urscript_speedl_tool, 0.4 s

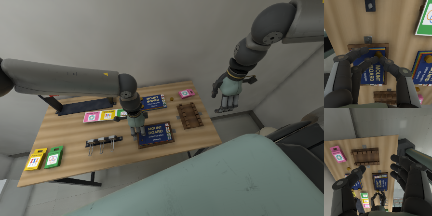R 244 424 326, 0 100 0, 20 0 -98, 60, tips 0 -39 145, 23 38 146, 0 38 146, -23 38 146. L -117 588 283, 0 100 1, -9 -1 100, 0, tips 0 12 144, 23 -30 147, 0 -5 146, -23 -29 146. Base. Head -22 55. Camera 653, 0 82 57, 100 0 0

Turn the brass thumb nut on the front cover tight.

speedl(in_tool([0.000, 0.000, 0.000, 0.00, 0.00, 0.00]), a=5) # right
rq_move(133) # right
set_thumb([0.000, 0.000, 0.000]) # right
set_index([0.000, 0.000, 0.000]) # right
set_middle([0.000, 0.000, 0.000]) # right
set_ring([0.000, 0.000, 0.000]) # right
speedl(in_tool([-0.002, -0.003, -0.001, 0.01, 0.01, -1.12]), a=5) # left
rq_move(253) # left
set_thumb([0.000, 0.000, 0.000]) # left
set_index([0.000, 0.000, 0.000]) # left
set_middle([0.000, 0.000, 0.000]) # left
set_ring([0.000, 0.000, 0.000]) # left
set_base([0.000, 0.000, 0.000])
set_head([0.00, 0.00])
